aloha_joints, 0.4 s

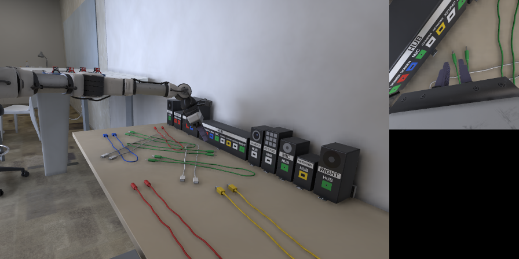R joints -24 86 93 46 -104 -60 30, 999 -77 71, 32 -37 -87, -75 -66 1, 22. Torso joints 621. Base. Camera 245 -803 380, 66 70 -25, 73 -68 4
[-0.412, 1.504, 1.618, 0.804, -1.817, -1.039, 0.532, 0.20, 0.621, 0.000, 0.000, 0.000]

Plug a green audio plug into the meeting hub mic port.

[-0.412, 1.498, 1.620, 0.805, -1.810, -1.029, 0.529, 0.20, 0.621, 0.000, 0.000, 0.000]
